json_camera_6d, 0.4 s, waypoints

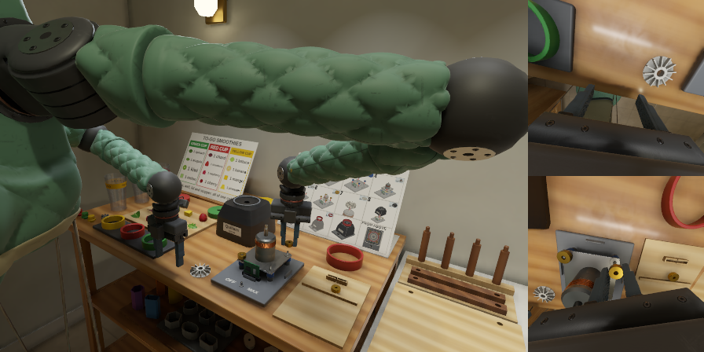R 74 189 889, -3 96 29, 98 8 -16, 23. L -269 230 869, -3 96 28, 84 17 -51, 74. Base. Camera 524, 3 -96 -28
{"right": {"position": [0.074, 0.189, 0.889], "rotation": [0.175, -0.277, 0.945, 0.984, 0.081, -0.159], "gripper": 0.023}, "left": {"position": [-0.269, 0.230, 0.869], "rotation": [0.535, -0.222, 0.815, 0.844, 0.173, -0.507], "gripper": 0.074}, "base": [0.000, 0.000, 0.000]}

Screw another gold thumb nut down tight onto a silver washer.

{"right": {"position": [0.070, 0.196, 0.892], "rotation": [0.147, -0.279, 0.949, 0.989, 0.069, -0.133], "gripper": 0.017}, "left": {"position": [-0.269, 0.230, 0.868], "rotation": [0.535, -0.222, 0.815, 0.844, 0.174, -0.507], "gripper": 0.074}, "base": [0.000, 0.000, 0.001]}
